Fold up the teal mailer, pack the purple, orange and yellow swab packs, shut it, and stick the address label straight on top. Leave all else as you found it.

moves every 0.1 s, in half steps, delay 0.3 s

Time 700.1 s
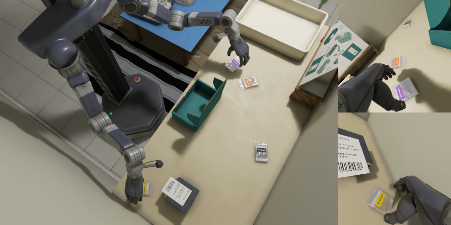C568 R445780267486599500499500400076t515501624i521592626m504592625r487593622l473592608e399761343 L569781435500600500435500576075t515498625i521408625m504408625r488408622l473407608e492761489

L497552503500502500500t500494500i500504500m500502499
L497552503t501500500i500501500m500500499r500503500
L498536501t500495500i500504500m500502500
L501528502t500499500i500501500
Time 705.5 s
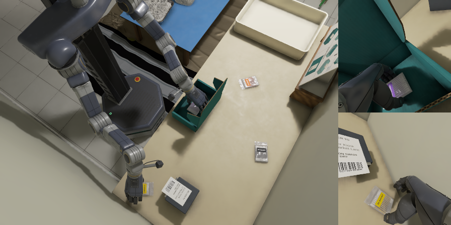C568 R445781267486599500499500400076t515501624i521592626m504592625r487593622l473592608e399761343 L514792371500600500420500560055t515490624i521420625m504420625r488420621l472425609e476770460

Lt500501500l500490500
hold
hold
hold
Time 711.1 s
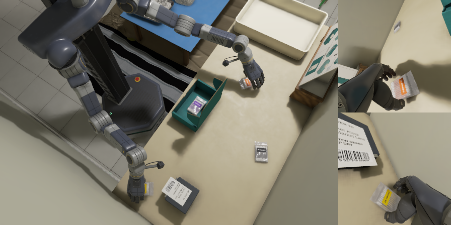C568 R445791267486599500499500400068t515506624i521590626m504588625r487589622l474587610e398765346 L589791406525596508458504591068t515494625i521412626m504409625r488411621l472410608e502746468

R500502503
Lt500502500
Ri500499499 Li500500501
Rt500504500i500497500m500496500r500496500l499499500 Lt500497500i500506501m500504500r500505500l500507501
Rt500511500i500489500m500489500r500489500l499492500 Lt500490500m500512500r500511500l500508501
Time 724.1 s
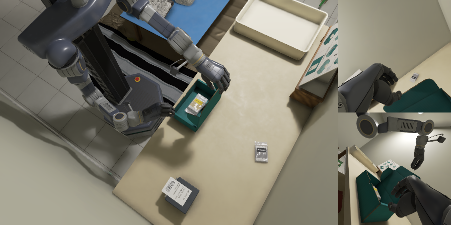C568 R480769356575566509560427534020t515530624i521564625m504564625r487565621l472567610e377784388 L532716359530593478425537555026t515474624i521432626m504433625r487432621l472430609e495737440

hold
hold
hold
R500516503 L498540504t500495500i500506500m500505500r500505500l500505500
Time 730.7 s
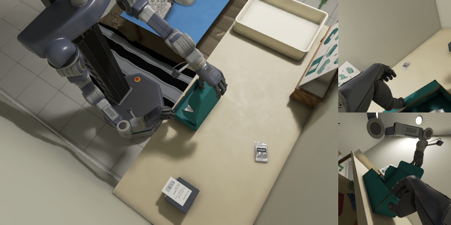C568 R480779356578561514553424537020t515529624i524563625m504564625r487565621l472567610e377784391 L526728363514598490421517559060t515491624i521415626m504416625r488414622l473413610e493740439

L490542510506500508500t500502500
L493540508508500509500
L495526504t500503500
L498512501
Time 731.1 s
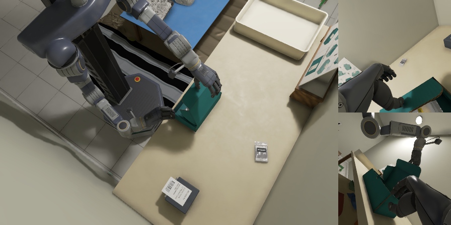C568 R480779356578561514553424537020t515529624i522564625m504564625r487565621l472567610e377784391 L522735366512599491421514559059t515490624i521415626m504416625r488414622l473413610e491746441

L501504502500500500500
Ri498479492 Lt500502501
L501496502
L497466505504500505500
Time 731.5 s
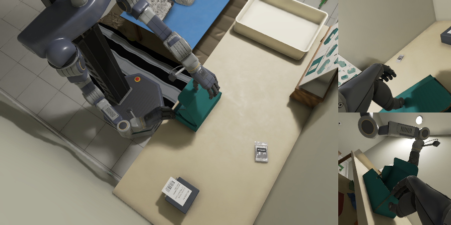C568 R480779356578561514553424537020t515529624i521564625m504564625r487565621l472567610e377784391 L521740367507600495420509560061t515491624i521415626m504416625r488414622l473413610e490747442

L489436512505500509500
L467438526503500507500
L452462539
L464484529t500501499
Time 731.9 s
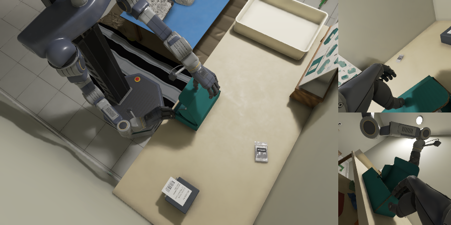C568 R480780357578561514553424538020t515529624i518564625m504564625r487565621l472567610e377784391 L521737368506600496420507559061t515492625i521415626m504416625r488414622l473413610e491745440

L489498512t500499499
hold
hold
L501502502
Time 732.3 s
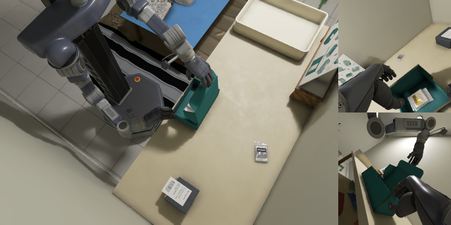C568 R480780357578561514553424538020t515529624i518564625m504564625r487565621l472567610e377784391 L513727373503600498420504560062t515493625i521415626m504416625r488414622l473413610e492740438

Ri502480492
L512492498500494500500
R507520502 L529474492500486500500
L541470484500486500500
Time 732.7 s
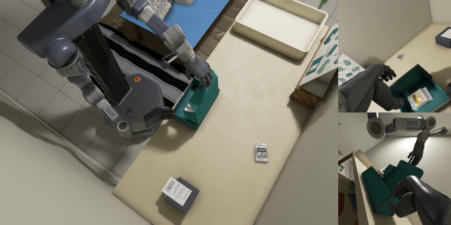C568 R480780357578561514553424538020t515529624i518564625m504564625r487565621l472567610e377784391 L513727373503600498420503560061t515492624i521415626m504416625r488414622l473413610e492740438

R507520502i501480493 L548484477
R508520504 L542498479499498498500
L521504491
Ri498481494 L506504501
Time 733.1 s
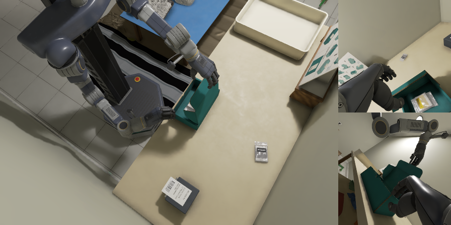C568 R481780356578561513553424538020t515529624i520564625m504564625r487565621l472567610e377784390 L519722370502600498415503553061t515492624i521415626m504416625r488414622l473413610e493734435

hold
L500502503500500500500
L503508500
Ri497482494 L504520499
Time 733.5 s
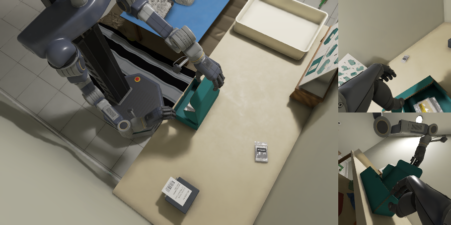C568 R481779356578561513553424537019t515529624i524563625m504564625r487565621l472567610e377784390 L523722368503600498415504553061t515492624i521415626m504416625r488414622l473413610e493732435

Ri497483494 L506526498500502500500
L507522499
Ri498483495 L506516501
hold
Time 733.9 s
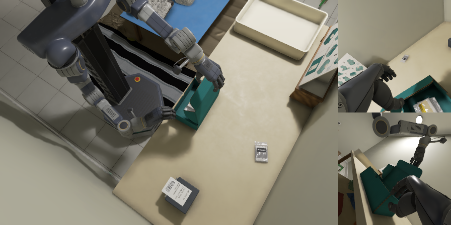C568 R481779356578561514553424537019t515529624i523563625m504564625r487565621l472567610e377784390 L524724368503600498415503553061t515492624i521415626m504416625r488414622l473413610e493733435

Ri499484495
hold
Lt500499500
Ri500485495
L501506502t500499501
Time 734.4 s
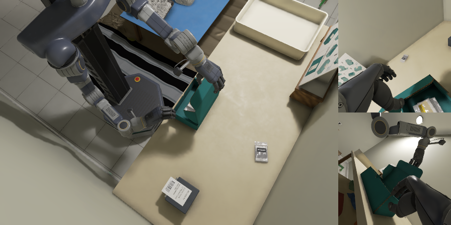C568 R481779357578561514553424538019t515529624i521563625m504564625r487565621l472567610e377784390 L524726367503600498416504553062t515492624i521415626m504416625r488414622l473413610e493735436

L495512504e496500495
L489520509501500502500
Ri499486495 L487528513t501498500
L489530512503500503500t501497500
Ri499486496 L492532509501500504500
L493532508501500504500
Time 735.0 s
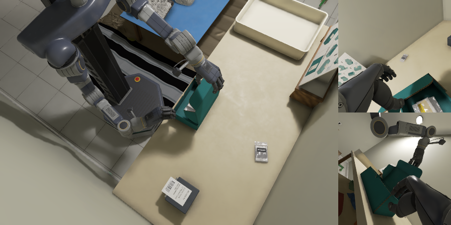C568 R481779357578561514553424537020t515529624i521563625m504564625r487565621l472567610e377784390 L523728368503600499416503553062t514493625i521415626m504416625r488414622l473413610e493736437

Ri500486496 L493534508503500503500t501496500
Ri500486496 L495534507503500503500
L497536505
L497536505t501495500
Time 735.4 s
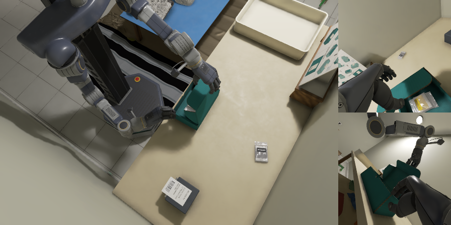C568 R481779357578561514553424538020t515529624i521564625m504564625r487565621l472567610e377784390 L520733370500600500416500553062t515493625i521415626m504416625r488414622l473413610e492740438

L498536504
L498532504
Ri500487496 L500522503
Lt502496500
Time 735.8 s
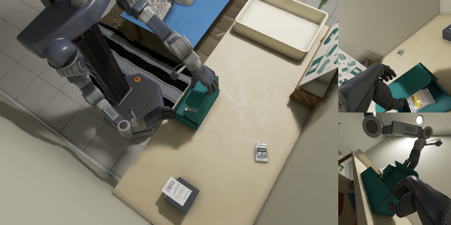C568 R481779357578561514553424538020t515529624i521564625m504564625r487565621l472567610e377784390 L519739371498600501416498554062t515492624i521415626m504416625r488414622l473413610e490744440

hold
Lt502495500
L503510503
L500526503
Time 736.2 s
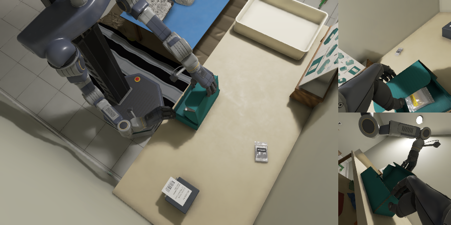C568 R481779357578561514553424538020t515529624i521564625m504564625r487565621l472567610e377784390 L518742371499600501416498553061t515492624i521415626m504415625r488414622l473413610e490747441

Ri499487497 L498542504
L495550507503500503500
L489550509505500509500
L486548511505500509500t501496500
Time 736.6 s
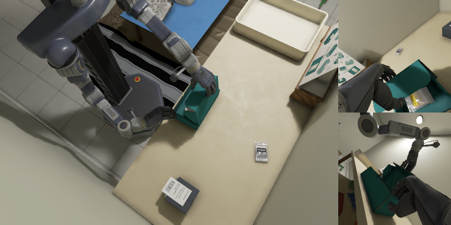C568 R481779357578561514553424538020t515529624i521564625m504564625r487565621l472567610e377784390 L518744371499600501416498554061t515491624i521415626m504415625r488414622l473413610e489748442

L484548513
L483548514496500495500
Ri500487496 L480548514491500486500i500502500m500501501
L480550516488498479500
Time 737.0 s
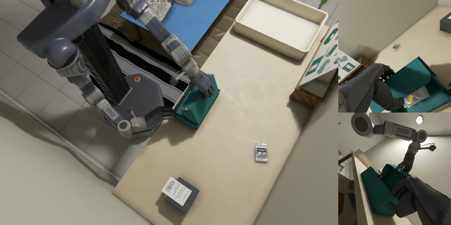C568 R481780357578561514553424538020t515529624i521564626m504564625r487565621l472567610e377784390 L515753373494600504416493553061t515491624i521414625m504415625r488414622l473413610e486753444

L477556516485500476500t500497500i500505500m500504501r500501500e461556547
L475556517485500476500t499496500i500504500m500502500r500501500l500502500
L474560519488500479500t500489500i500509501m500506500r500502500
L479548515484500477500t501476498i500514501m501508500
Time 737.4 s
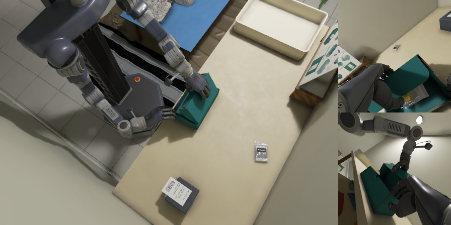C568 R481780357578561514553424538020t515529624i521564625m504564625r487565621l472567610e377784390 L513760375506600496415507553065t516490624i521410625m504410625r488412622l473413610e481763451

L482544512485500479500t502463493i500522500m501513499r500505500
L488534510492500491500t502460489i499528498m501517498r500507501l500502501
Lt501472492i499526499l500504501
Lt499487497i500520500m500512500r500505501l500501500
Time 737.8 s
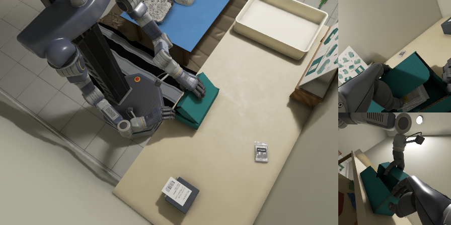C568 R481780357578561513553424538020t515529624i521564625m504564625r487565621l472567610e377784390 L509766377529594483420534550066t516488624i521407625m504407625r488409621l473414609e470775464

Ri500488497 Lt497499501i501515501m501509501r501503500
L493522503506502511500t498501501i501510501m501506501r500502500
L497510503502502506500t500498499i500504500m500502500r500501500
L503496500500500500500t501495498i500499500m500499499r500499500
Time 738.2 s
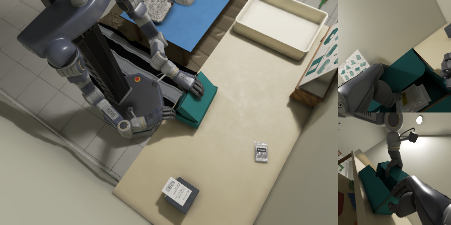C568 R481780357578561514553424538020t515529624i521564625m504564625r487565621l472567610e377784390 L509767378538590477424544547050t518473622i520408624m503408624r487409621l473414609e464778469

L498478504496494495500t500496499i500498500m500498500r500498500l500498500
L485464510492490491500t500499500i500497500m500497500r500496500l500497500
L471456518494492492500t500505500i500495500m500495500r500494500
L459452523499496498500t499513501i500499500m500498500r500497500l501500500
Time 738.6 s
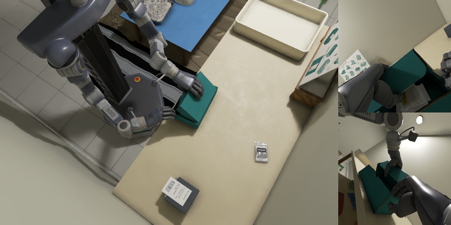C568 R481780357578561514553424538020t515529624i521564625m504564625r487565621l472567610e377784390 L509767378538589477424545547055t518477623i520407624m503407625r487409621l473413609e464778469

Ri499487497 L462444523502498506500t499516501i500503501m501502501r500502500l500497499
L471438518506500511500t498511501i501508501m501505501r500505500l500499500
L486430511511500520500t499500500i501503501m501507501r500506500
L503428503516500526500t500484499i500507501m500502500
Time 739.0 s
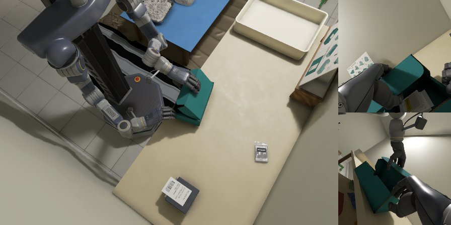C568 R481780356578561513553424537020t515529624i521565625m504564625r487565621l472567610e377784390 L503757381544587476424550542066t517483623i520402624m503403625r487403621l473409609e465778466

L522430490517500530500t500487500l500501500
Ri500486496 L539438481518500532500t500490499i500506500m500500499r500502500l500502501e536408401
L552462476517500530500t499509501i500502500m500505500r500505500l500504501e518424424
L557486472512500524500t499511500i500502499
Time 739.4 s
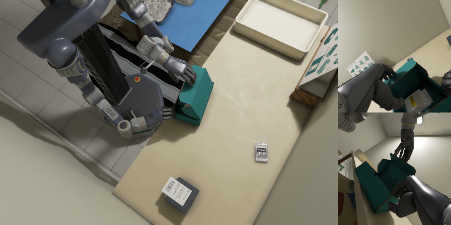C568 R481780356578561513553424538021t515529624i520565626m504564625r487565621l472567610e377784390 L499743383532593483418536545065t516489624i521408626m504409626r487410621l473409608e475767451

L540498483506500513500m500505500
Li500502500m500503500
Li500501500
hold
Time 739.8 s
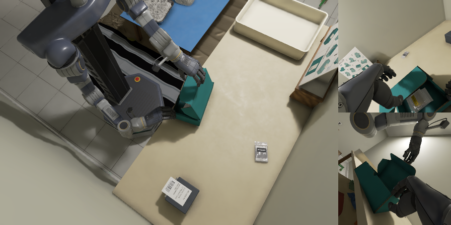C568 R481780356578561513553424538020t515529624i521565626m504564625r487565621l472567610e377784390 L508733378511599494413512548060t515488625i521414626m504412625r487414621l473413609e482752437

Ri500487496
hold
L504504502
Ri500486496
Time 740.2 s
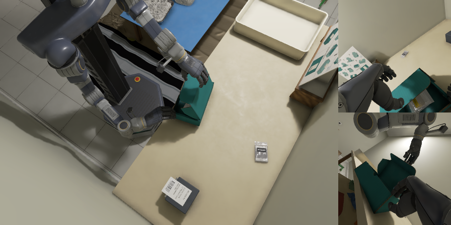C568 R481780356578561513553424538020t515529624i521565626m504564625r487565621l472567610e377784390 L509733377509599495413510548061t515491624i521416625m504415625r487415621l473413609e482751436

hold
L501504502
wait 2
R503508503498500504500t500498500i500489496m500502500r500501500l500502500
R503496503500500503500
R501486504500500500500
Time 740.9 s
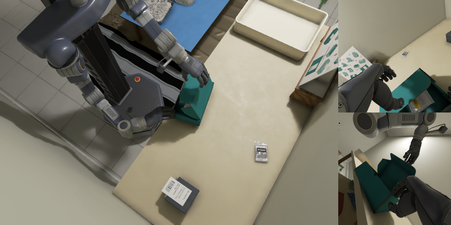C568 R481780356578561513553424538020t515529624i521565625m504564625r487565621l472567610e377784390 L510734377509599495413511548061t515491624i521416625m504415625r487415621l473413609e482751437

R500480503499498498500i500493498
R506486495499484498500i500499500
R517496486500468500500i500508503 L498502504500498500500
R524502478502462499500i500511503e520474376 L505508503500492500500
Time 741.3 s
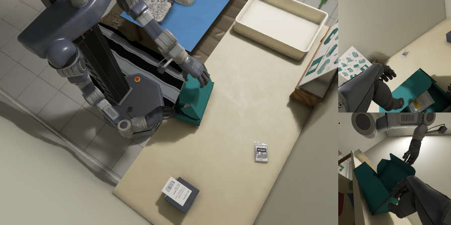C568 R482778356578561514553424537019t515528624i521557623m504566625r487566621l472569610e377784390 L510734377509599495413510548061t515491624i521416625m504415625r487415621l473413609e482751437

R522502480500464497500 L511512507500486500500
R516508487499472498500 L512514511500484500500
R510512497500484500500 L509512511500484500500
R504520502500494500500 L505508509500490500500
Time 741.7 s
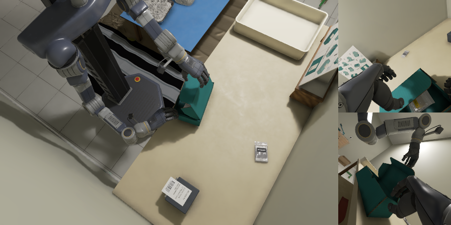C568 R484776354574560529544423547022t515527624i521562624m504566625r487566621l472569610e380781372 L510734377509599495411511545061t515491624i521416625m504415625r487415621l473413609e482751436

R501526504 L501504504
R501528507
R500530510
R503528510
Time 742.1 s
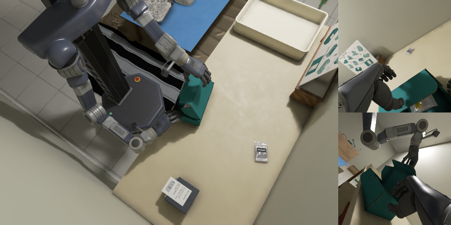C568 R487779352570560539537423552024t515527624i521566625m504566625r487566621l472569610e384777362 L513736378510599496407510536061t515491624i521416625m504415625r487415621l473413609e482752437

R504524512i500493499
Ri501489499
Ri501486499
Ri501484498
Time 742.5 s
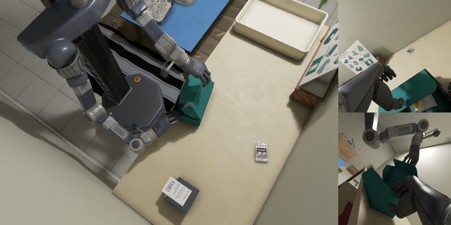C568 R486782352571558539536422551028t515527624i520575626m504566625r487566621l472569610e384777363 L512736378510599496407511536061t515491624i521416625m504415625r487415621l473413609e482752437

Ri501483498
R506520511i501481497
Ri501480497
Ri500479496
Ri500478495 L501502504
Ri499477495
Ri499476494
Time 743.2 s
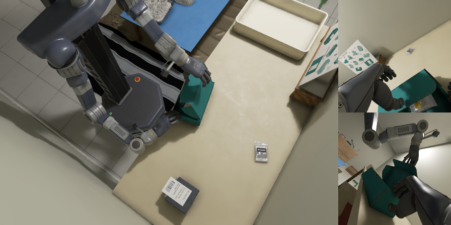C568 R487781352572558540535421551028t515527624i521573627m504566625r487566621l472569610e384777363 L512736378510599496407511536061t515491624i521416625m504415625r487415621l473413609e482752437

Ri499476494
Ri500475493 L501502502
R503512507
R501490504498500501500i500474492
R500482503i499475492
R500488503495500504500
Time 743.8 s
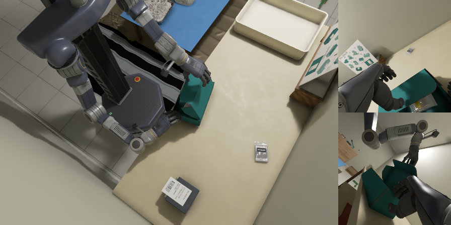C568 R487781353572558540535421551027t515527624i521571626m504566625r487566621l472569610e384777363 L512736379510599496407511536061t515491624i521416625m504415625r487415621l473413609e482752437

Ri499490495
R497508503i500496498
R500518503i501500500
R501528504i501502501
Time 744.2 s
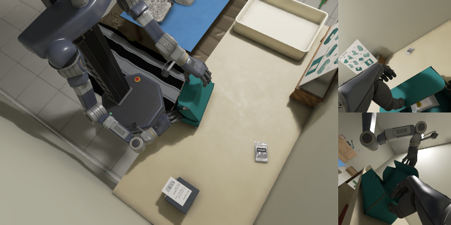C568 R487777353571558540536422551017t515527624i521552622m504566625r487566621l472569610e384777362 L513736378510599496407510536061t515491624i521416625m504415625r487415621l473413609e482752437

R501534507498500504500i500503501 L501508504
R502540509498500504500i500502501 L501516507
R504540512i500501500 L499526508
R506532511i500495499 L496532508
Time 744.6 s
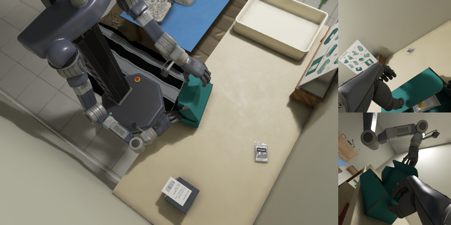C568 R487778352571558539536422552019t515527624i522557623m504566625r487566621l472569610e384777363 L512736378510599496407511536061t515491624i521416625m504415625r487415621l473413609e482752437

Ri499499500m501495499r501499500 L492534506
Ri499501501 L491534505501502504500
Ri500502501m500494499r501496500 L495536504502500506500t500499501
Ri500502500m500493498r501495499 L498536504503500507500t501499501
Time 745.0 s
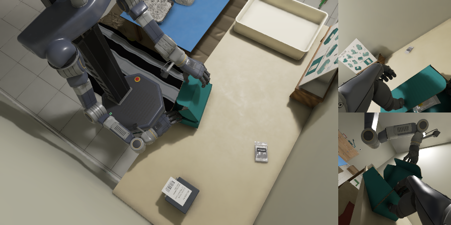C568 R487783353571559539536423552024t515527624i521561624m504570626r487570622l472569610e384778364 L512740379510599496407510536061t515492624i521416625m504415625r487415621l473413609e480755439

Ri500503500m500492498r501494499 L500538503505500509500
Rm500491498r501493499 L500538503504500512500t501498500
L500538503504500512500
Rm500491497r501493499 L500538503504500512500t501497500
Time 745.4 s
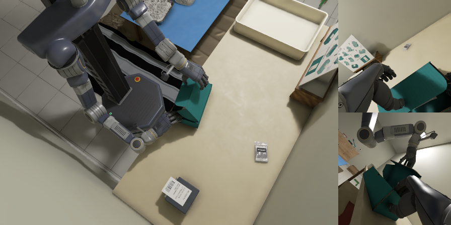C568 R487783353571559539536423552025t515527624i521563625m504570626r487570622l472569610e384778364 L510747380506600498407506536062t515493625i521416625m504415625r487415621l473413609e478759441

Rm500490497r501492499 L498538501503500510500
L495536504502500509500t500497500
Rm500490496r501492498 L495528504502500506500
Rm500490496r501492498 L498518504
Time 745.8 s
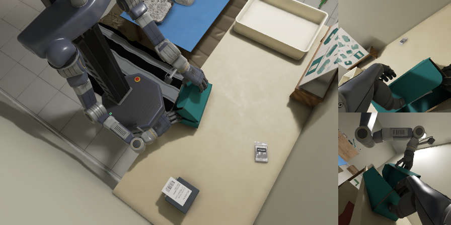C568 R487783353571559539535423552026t515527624i521566625m504569626r487569622l472569610e384778364 L510755380497600502407496536062t515492624i521416625m504415625r487415621l473413609e477761442

Rt500501500m500489496r501491498 L500510503t500496500
Lt500495500
Rm501489496
R498506501t500496500i500506500m501495496r502497498l500505500 Lt500494500m500501500
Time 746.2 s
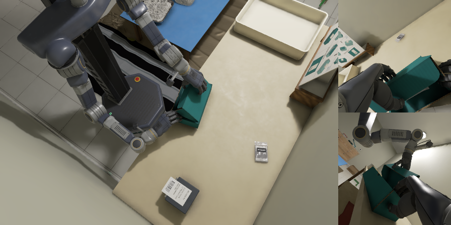C568 R487783353571559539535423552026t515527624i521566625m504568626r487569622l472569610e384778364 L509759380492600503407492536064t515493624i521414625m504414625r487415621l473413609e475762443

R495496507501500502500t500495500
R489484509500500500500t500495500m500496497r501498498e487500500 Lt500493500
R482474507m500498498r500501500e483502501 Li500502501m499502501
R477472503t500502500i500497500m500502501r499502501l500495500e484502503 Lt500493500
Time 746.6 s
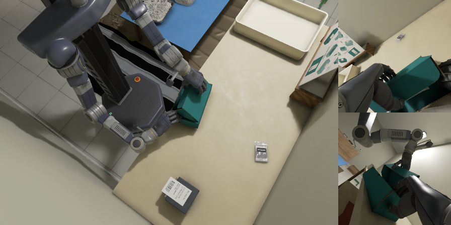C568 R487782353571559539536423553029t515525625i521569625m504568625r488568621l472571610e384778364 L509760380493600503407492536064t515493624i521414625m504415625r487415621l473413609e475763443

R474478500t500502500m500504503r499503501l500495500
R477486493500504503500i500496501m500504503r499502501l500495500 Lm500502500
R483498488496508508500i500497500l501497500
R490508490496508508500i500496500
